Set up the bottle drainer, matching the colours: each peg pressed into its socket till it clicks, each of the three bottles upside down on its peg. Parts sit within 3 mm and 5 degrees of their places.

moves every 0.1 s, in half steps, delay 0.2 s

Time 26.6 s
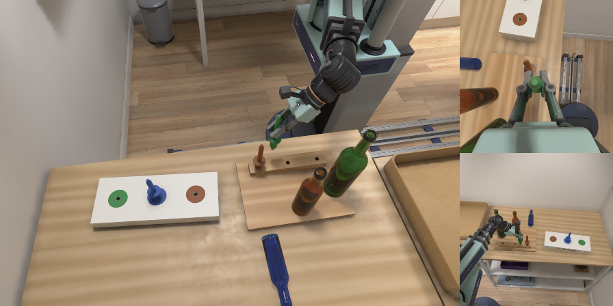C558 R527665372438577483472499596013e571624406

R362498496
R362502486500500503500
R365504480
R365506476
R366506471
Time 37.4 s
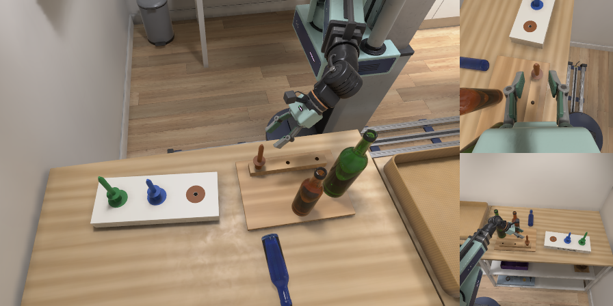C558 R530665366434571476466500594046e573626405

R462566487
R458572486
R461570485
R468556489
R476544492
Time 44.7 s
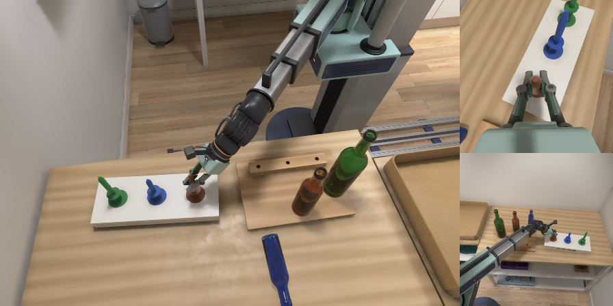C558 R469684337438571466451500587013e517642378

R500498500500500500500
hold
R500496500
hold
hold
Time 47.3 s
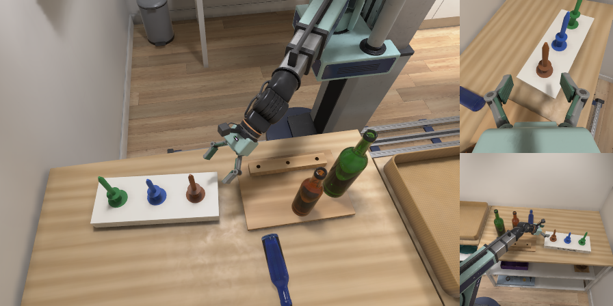C558 R490673344437559450441505580086e537638395

R578520509471464521500
R577520508472462517500
R576520510474460515500
R573518510475458513500
R570516510475458513500
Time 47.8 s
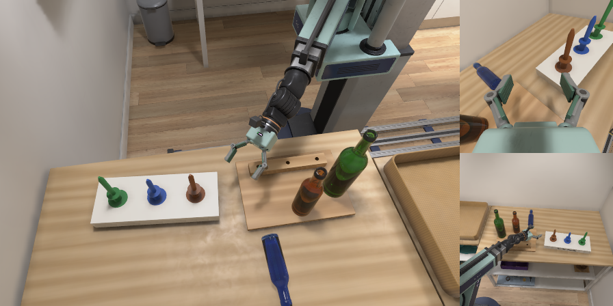C558 R507677346446537424421509561086e549651411

R574516508476456512500
R580518508479454511500
R581516509482452511500
R582512507483452510500
R585508504484452511500
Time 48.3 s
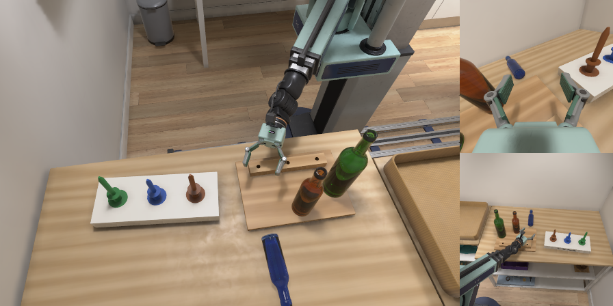C558 R522680348469517406406509533086e551662422

R587504501486452509500
R582502497486456509500
R576500495490462507500
R560500493491470506500
R546498495494476505500
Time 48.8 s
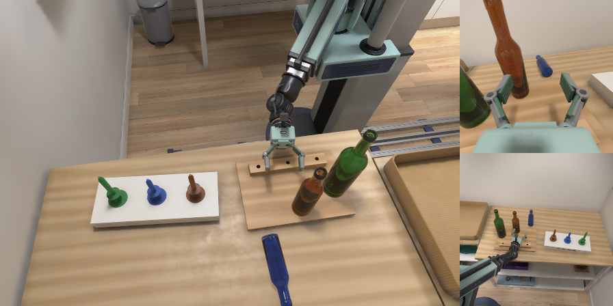C558 R539682349501505400400504499086e550669426

R531500496495484504500
R520500497498488503500
R512500497
R506500499500496500500
R503500500
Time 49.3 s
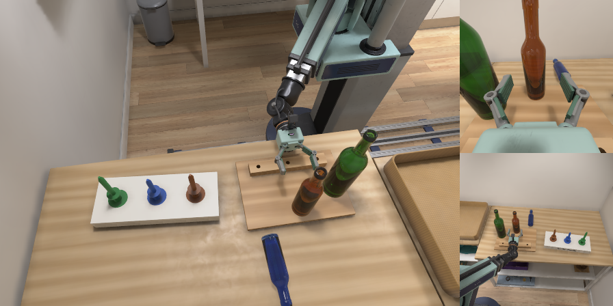C558 R549682348517500401401500483086e550671424

hold
hold
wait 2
R504502488
R506504472
R510506447
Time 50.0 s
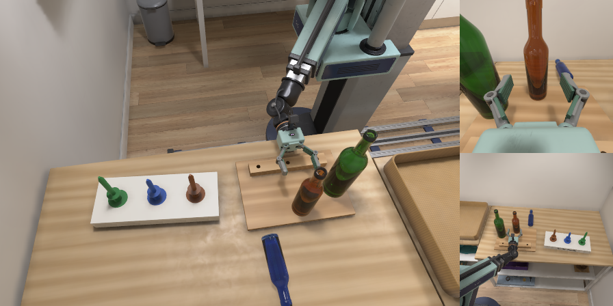C558 R550682348519500402402500481086e550671423

R513510427
R515510421
R515510424
R512508438
R509508452
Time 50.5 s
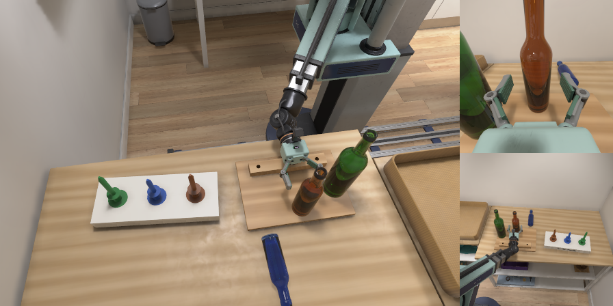C558 R552683336519500402402500481086e551673414

R506506469
R505504481
hold
hold
hold
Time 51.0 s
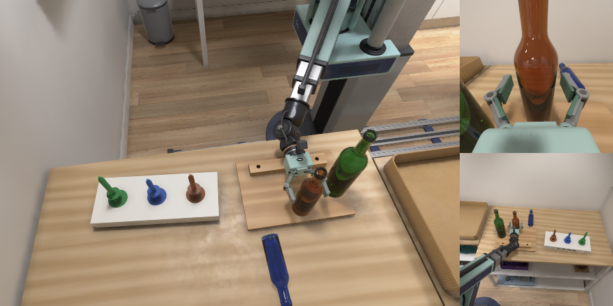C558 R554685327519500402402500481086e552675405

hold
R500500500500500500460
R500500500500500500460
R500500500500500500460
R500500500500500500460
R500500500500500500460
R500500500500500500490
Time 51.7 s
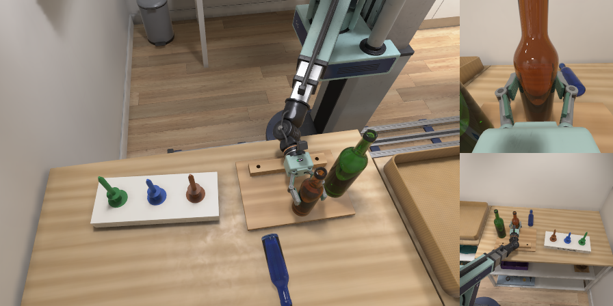C558 R554685327519500402402500481058e552675404

R500500500500500500490
R500500500500500500490
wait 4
R500486500
R500470500
R497444500499500494500
R490428503500500487500
R478424503501502476500
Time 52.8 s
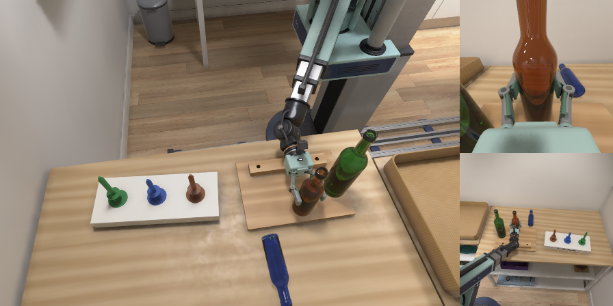C558 R554683327519500402402500481058e552673404

R468428503501502463500
R460440503502502454500
R458450503503502450500
R454456505503502450500
R455460506503502450500
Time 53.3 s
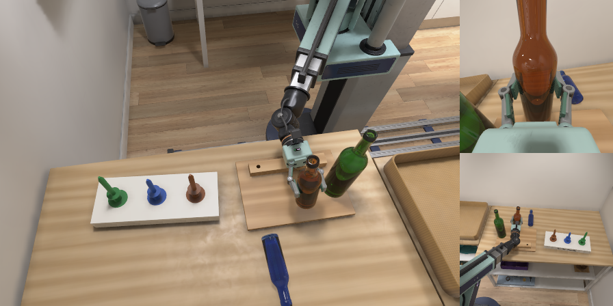C558 R549669327518498402403519482058e549663405

R454464505503502450500
R454466505502502451500
R455466503502500451500
R454468505503500450500
R454468505503500450500
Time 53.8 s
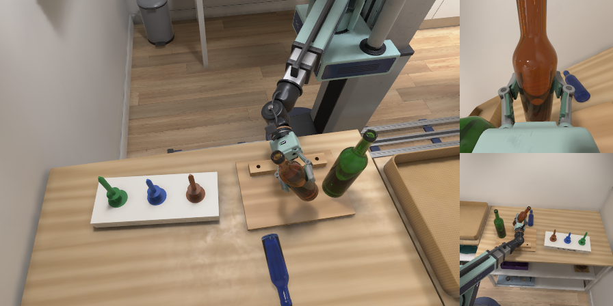C558 R540661328516495401416552484058e542658406

R452468504503502450500
R452470504503502450500
R452470504503502450500
R451472505503502450500
R451470505502502451500
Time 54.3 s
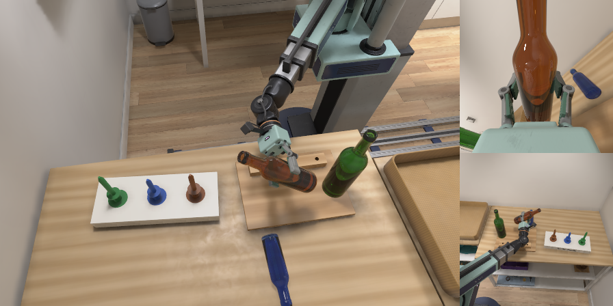C558 R530655329513492401441579486058e535654406

R451472505500502450500
R452472504500502450500
R451472505501502448500
R452472504503500450500
R451472505503500450500
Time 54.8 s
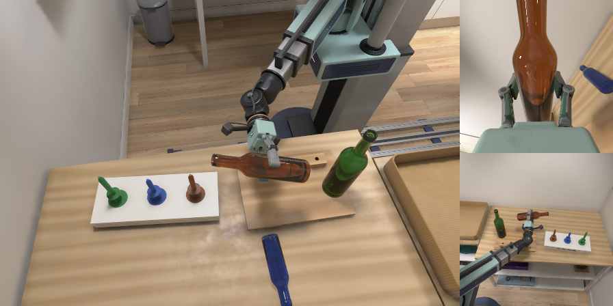C558 R520649330508490401473595488058e529650407

R451474505502502451500
R451474505500502450500
R454474505500502450500
R451474505501502448500
R452474504500502450500
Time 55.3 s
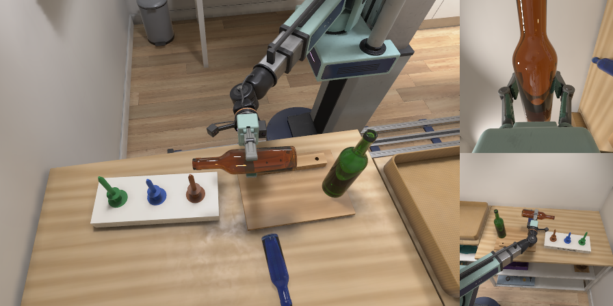C558 R509643331504489401508599490058e522646407

R452474504500502450500
R452476504500502450500
R452476507500502450500
R452478507500500450500
R454478505500500450500
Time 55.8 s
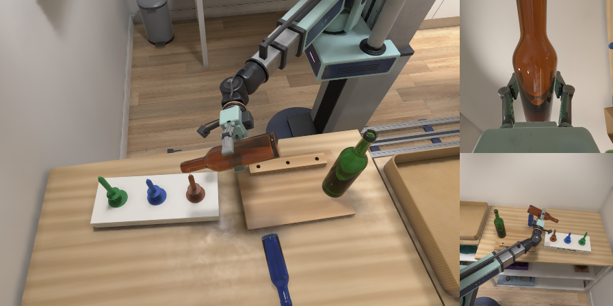C558 R499638332499490401543590490058e516642408

R452478504500502450500
R452480504500502450500
R454482505500502450500
R452484507500502450500
R454484508500502450500
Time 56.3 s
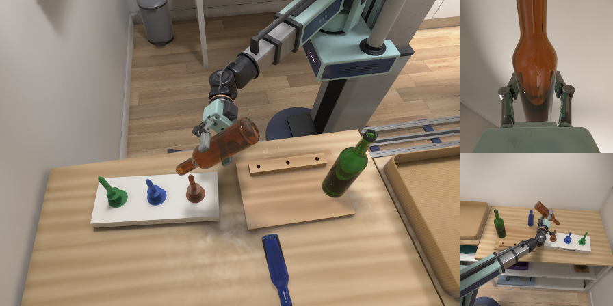C558 R489634333494491401572568490058e509637408

R455486506500502450500
R456490505500502450500
R456494505500502450500
R458496506500502450500
R462498507499502454500
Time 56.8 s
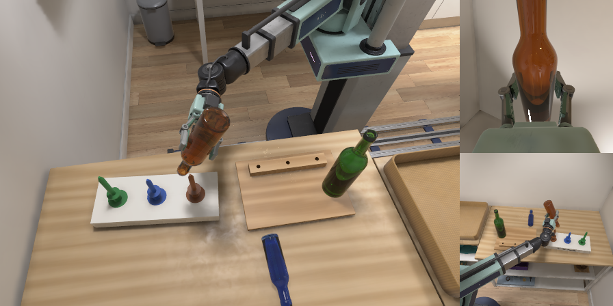C558 R480631334491495401592538489058e503634408

R468500506500502460500
R476502505501502468500
R482502504501502476500
R488502503499500484500
R492502501500500490500
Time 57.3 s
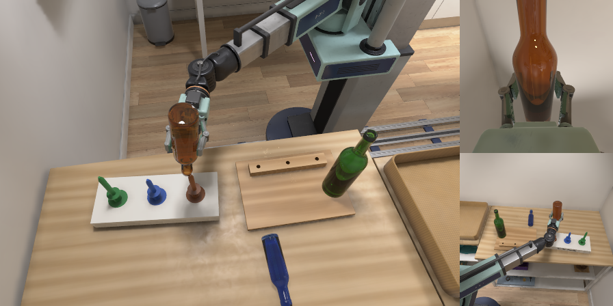C558 R472631335488498401599508488058e497632409

hold
hold
hold
hold
R502506501
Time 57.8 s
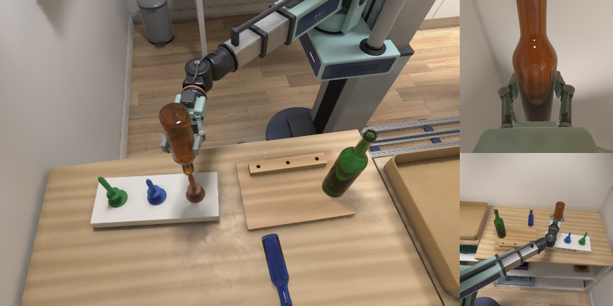C558 R470632335488500401599500488058e496632409

R502514501
R502522501
R500526500
R500530500
R500538500
R500546500
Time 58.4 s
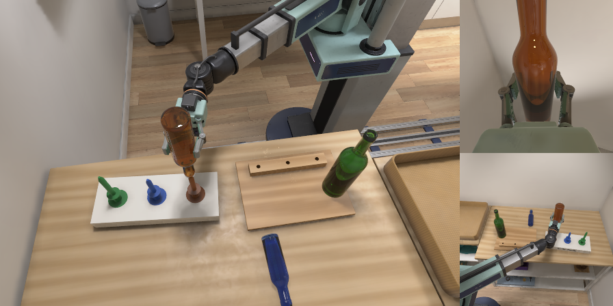C558 R471635335488499401599500488058e496634409

R500554500
R500564500
R500572500
R502570501
R502562501
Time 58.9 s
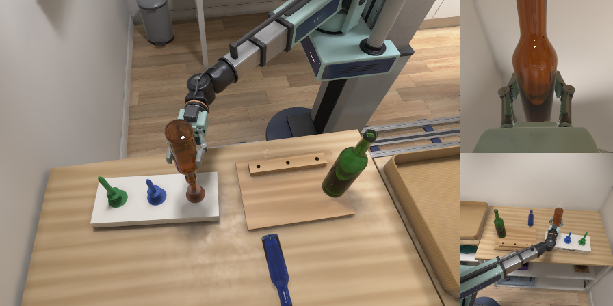C558 R471646335488499401599500488058e496643409

R502548501
R500534500
R500524500
R500516500
hold
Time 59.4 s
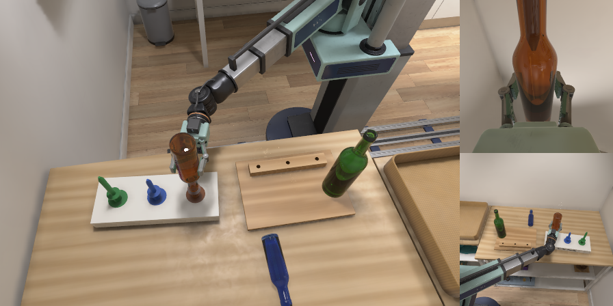C558 R471658335488499401599500488058e496653409

hold
hold
R500502500501500498528
hold
hold
R500500500
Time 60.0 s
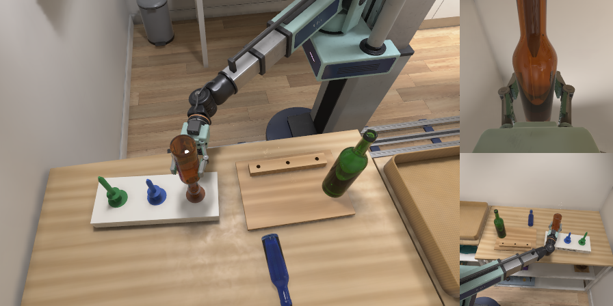C558 R471659335488500401599500488059e495655409

hold
hold
hold
hold
R502500514
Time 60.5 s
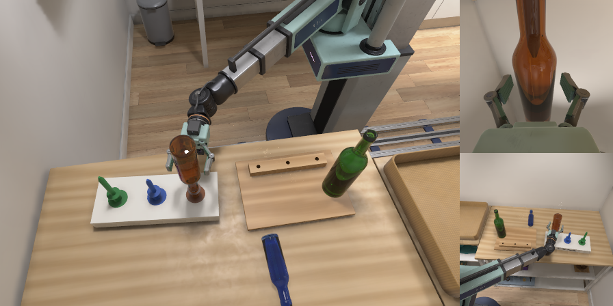C558 R471659335488500401599500488086e495655409

R505500529
R507500553
R513500572
R532510587507498500500
R559520588516494499500
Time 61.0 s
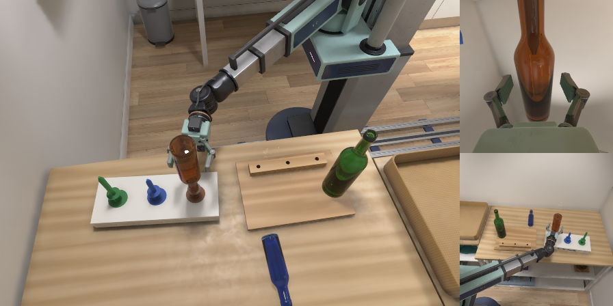C558 R471659339488500401599500488086e496655412

R589536555528490499500
R609546515537488501500
R614554469543486500500
R609554439543484500500
R597554418542484501500
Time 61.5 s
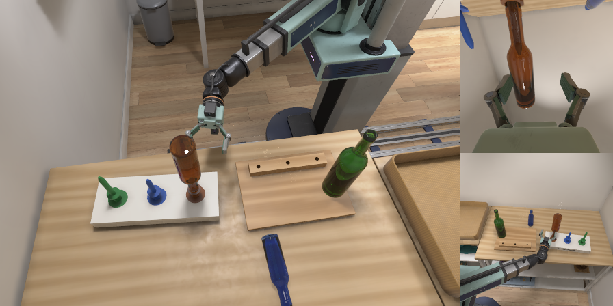C558 R484664353492513401600501492086e507652425

R587552405542484501500
R580552398540486503500
R575552391539486502500
R572550389539488502500
R569548386539488502500
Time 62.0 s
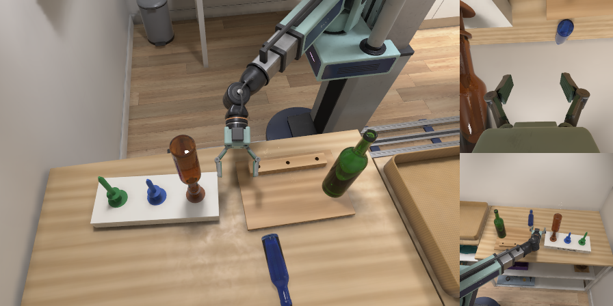C558 R505675337502541409600502504086e519648408

R567546388539488502500
R565546388539488502500
R560542398536490502500
R552536409530492503500
R542528429524494501500
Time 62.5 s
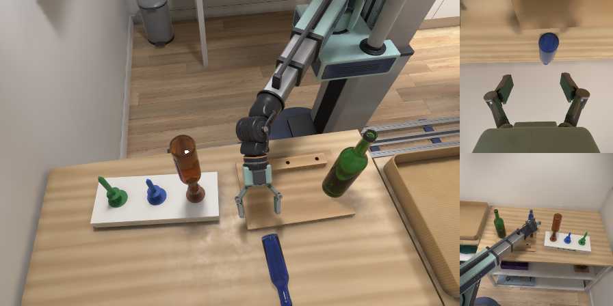C558 R519686314509565424599501513086e526646378

R530520447519496502500
R519514465514498501500
R514508478509498502500
R508506486
hold
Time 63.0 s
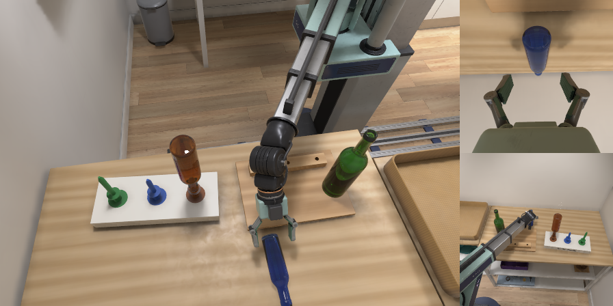C558 R528691299511577437599500517086e531645357

R502502497
hold
hold
hold
hold
R499510494501500498490
